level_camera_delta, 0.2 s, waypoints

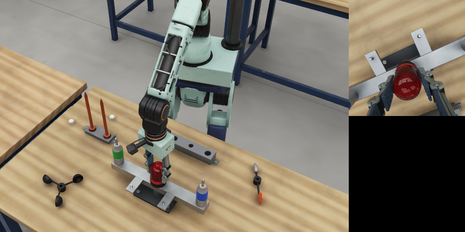R -51 1050 800, 1 100 0, -76 0 65, 51. Base. Camera 1173, 0 71 71, 100 0 0

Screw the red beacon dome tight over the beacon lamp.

R500500499500471500493 B500500500
